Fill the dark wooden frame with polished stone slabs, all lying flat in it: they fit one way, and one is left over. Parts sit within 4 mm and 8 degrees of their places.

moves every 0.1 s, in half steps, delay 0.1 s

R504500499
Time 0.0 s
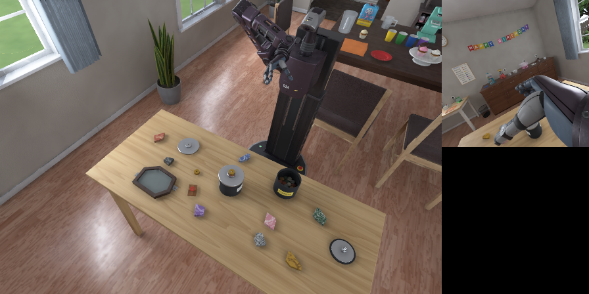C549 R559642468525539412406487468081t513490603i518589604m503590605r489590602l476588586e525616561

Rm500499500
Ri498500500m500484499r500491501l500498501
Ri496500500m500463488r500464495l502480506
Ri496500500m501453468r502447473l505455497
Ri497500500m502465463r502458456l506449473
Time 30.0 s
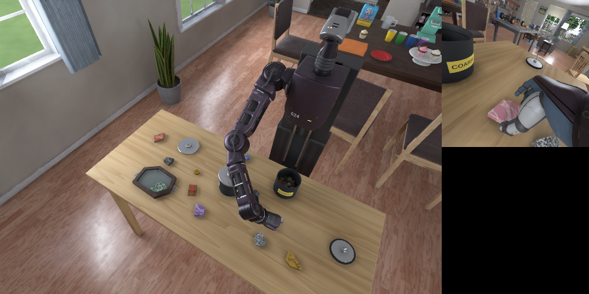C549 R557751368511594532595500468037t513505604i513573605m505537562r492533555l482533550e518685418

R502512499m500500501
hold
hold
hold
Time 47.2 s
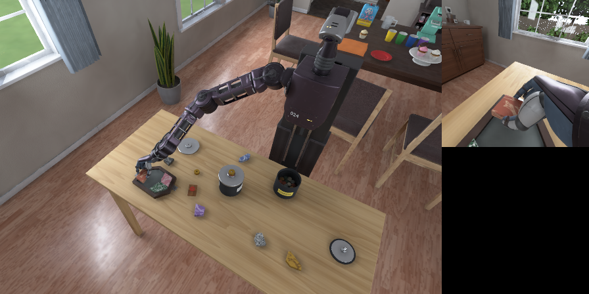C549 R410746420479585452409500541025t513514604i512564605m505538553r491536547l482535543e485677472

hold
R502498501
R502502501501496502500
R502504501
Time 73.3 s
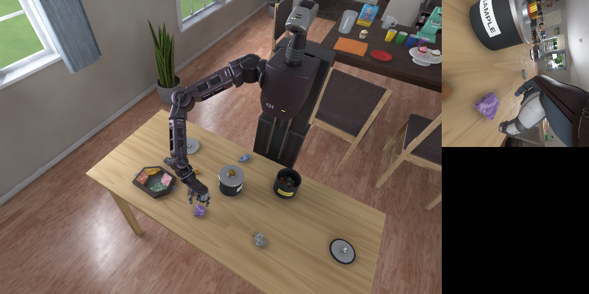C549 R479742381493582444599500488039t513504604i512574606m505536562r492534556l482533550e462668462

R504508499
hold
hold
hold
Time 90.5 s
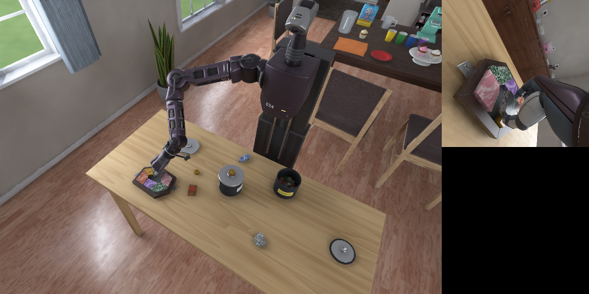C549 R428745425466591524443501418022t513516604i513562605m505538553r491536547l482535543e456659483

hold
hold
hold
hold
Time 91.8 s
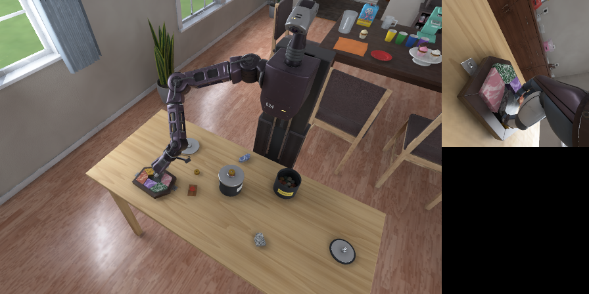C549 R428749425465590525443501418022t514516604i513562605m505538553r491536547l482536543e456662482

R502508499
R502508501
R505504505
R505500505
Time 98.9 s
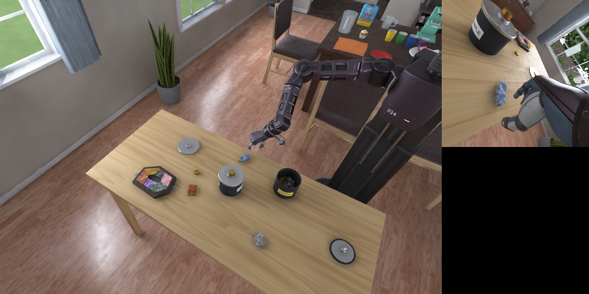C549 R546740461499599514401500489028t513512604i513567605m505537562r491534556l482533550e596658507

R484496496468552503500
R486496495469550507500
R486498495471550508500
R486498495472552510500
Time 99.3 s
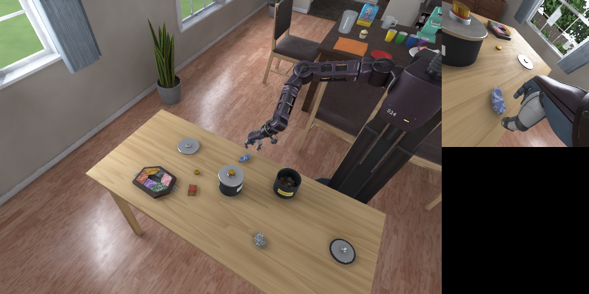C549 R542740459497599489404500529028t513512604i513567605m505537562r491534556l482533550e596660506

R486498495471552514500
R488500495471552516500
R488502495474550520500
R488502493477550521500e499518475
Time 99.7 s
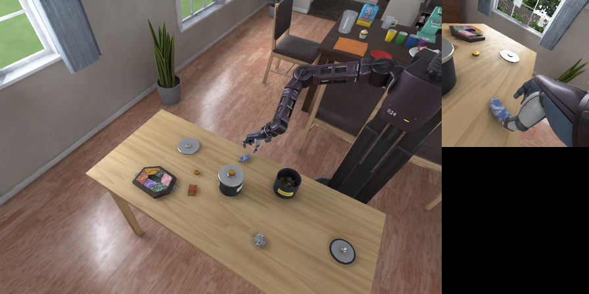C549 R538740458483595475419501558028t513512604i513567605m505537562r491534556l482533550e597663505

R488504493481546520500
R487506491482542519500
R492510494488532516500
R495512495493522512500
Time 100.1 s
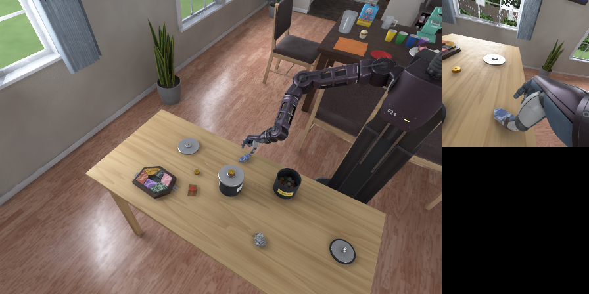C549 R534741456460587471442500582028t513512604i513567605m505537562r491534556l482533550e597669498

R499512496496512507500
R501508498
R502504499
hold
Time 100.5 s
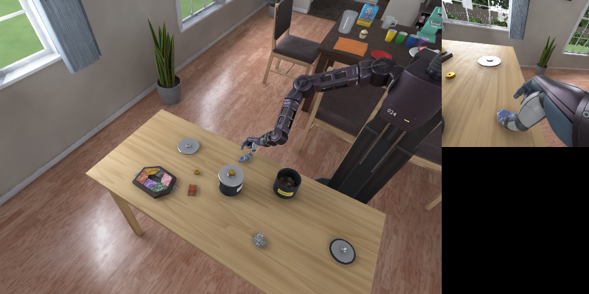C549 R534743456456585472447500585028t513512604i513567605m505537562r491534556l482533550e597671496

hold
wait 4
R504498501
hold
hold
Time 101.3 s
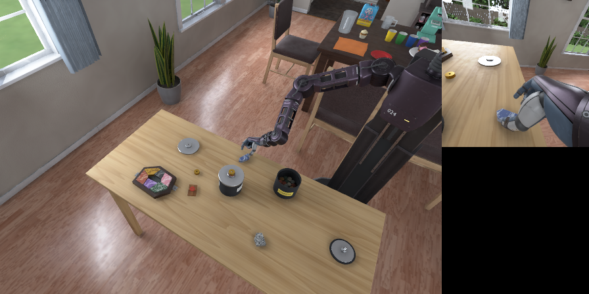C549 R534743456456585472447500585028t513512604i513567605m505537562r491534556l482533550e597671496

hold
R502506499
R502518499
R504532501
R504540501t500501500
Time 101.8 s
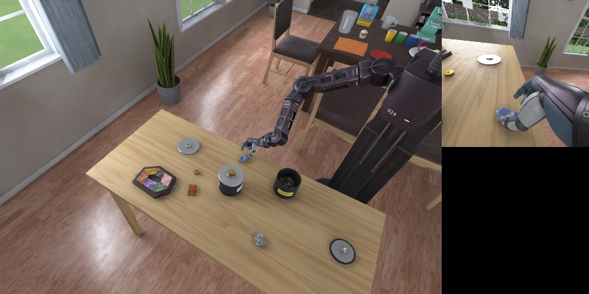C549 R534746456456585472447500585028t513512604i513567605m505537562r491534556l482533550e598672496

R504540501t500506500i500495500r500500499l500500499
R504530499t500502500i500498500r501500500l501500500
R504518501t500507499i500493499m500500499r500500499l500500499
R504510499t500499500i500501500m500499500r500501500l500500501
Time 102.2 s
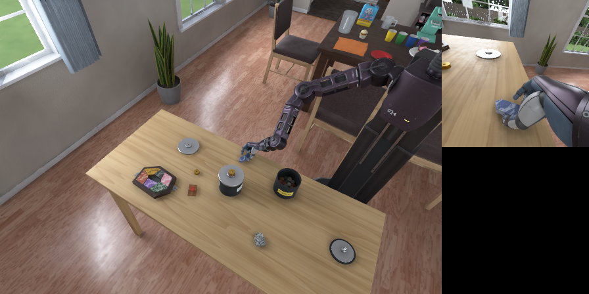C549 R535753456456585472447500585023t513515605i513564605m505537562r492534555l482533550e599677492

R502504499m500500501r499500500
Rm500500501
Rt500498500
Rt500506500i500495500r501500500
Rt500512500i500489500
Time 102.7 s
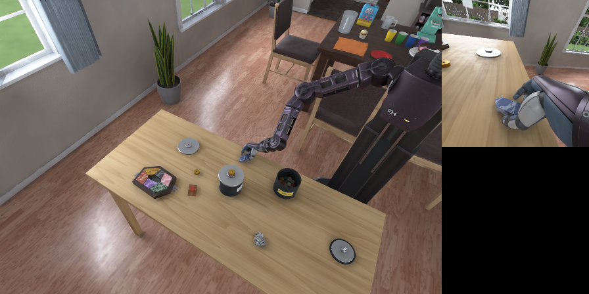C549 R535754456456585472447500585024t513514604i513565605m505536563r491534555l482533551e600678491

Rt500512500i500489500
Rt500502500i500496500l500500499
Rt501504498i501495498m500500499r500500499
Rt501512496i502488496m500500497r500500497l501500498
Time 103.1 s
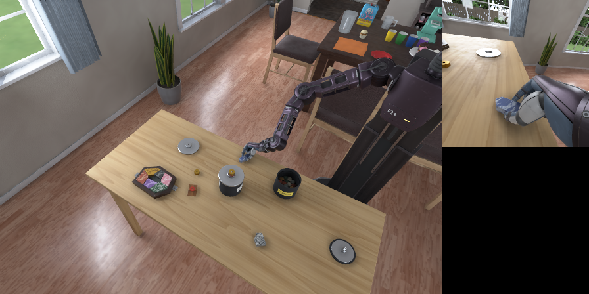C549 R535754456456585472447500585013t513522605i513558606m505536563r492534555l482533550e600678491

Rt501519494i502483495l501500498
Ri502485495m500500497l501500498
Rt502519494i502483494m500500497r500500498l500500498
Rr500500498l500500498
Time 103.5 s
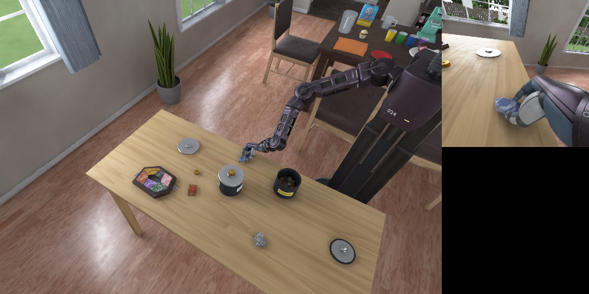C549 R534754456456585472447500585011t512523604i513556605m505537559r492534553l483533548e600678491

Rm500500497r500500498l500500498
Ri503483495r499500498l500500498
R502494499
R502488499m500500498r500500498l500501498
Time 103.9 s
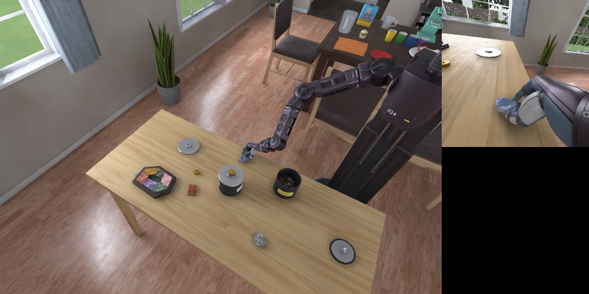C549 R534754456456585472447500585011t512523604i512556605m505537556r492534550l482533546e600678491

R502474499e490478509
R502460499e488472516
R502448499m500501498r500501499l500501499
R502442499
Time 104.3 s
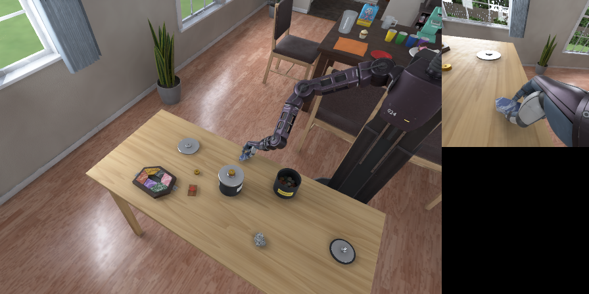C549 R534749457456585472447500585011t512524604i513557605m505537554r492534548l482534544e598673495

R502448499
R502466499
R502484499r499501499
hold
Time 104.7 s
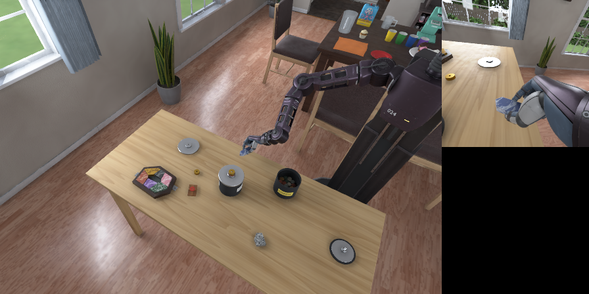C549 R534740457456585472447500585011t512524604i513557605m505538553r492535548l482535543e597670498

hold
hold
B500499500
B502496500
B506491501
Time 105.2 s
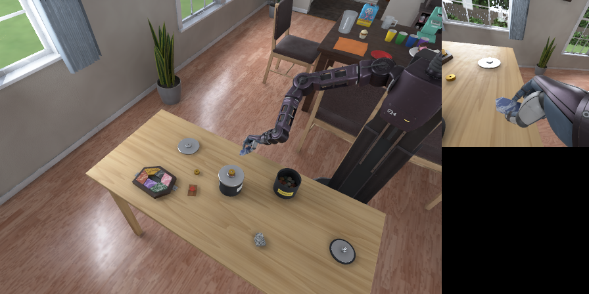C549 R534740457456585472447500585011t512524604i513557605m505538553r491535547l482535543e597669498

B509485503
B512479504
B515473504
B518468505
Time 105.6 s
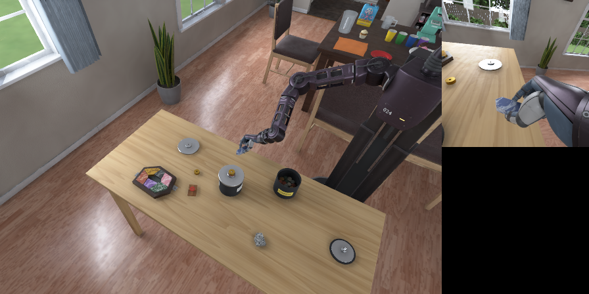C549 R529740458456585472446500584011t512524604i513557605m505538553r491535547l482535543e591669500

B521464506
B523461506
B526456507
B527453508
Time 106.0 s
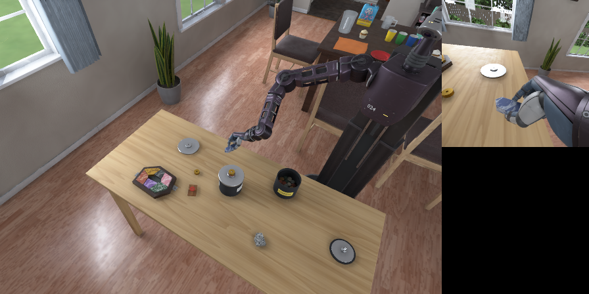C549 R513740461456585471445500583011t512524604i513557605m505538553r491535547l482535543e575669504

B530448509
Rt503518494r500501500 B532445509
B534443509
B535440509
